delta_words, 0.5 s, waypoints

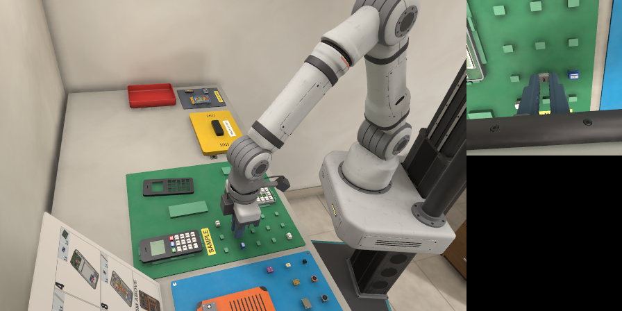R 68 622 497, 0 100 0, 29 0 -96, 11. Camera 645, 6 62 78, 100 -9 0

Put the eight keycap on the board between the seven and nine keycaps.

R right 15 up 12 away 27 close 2
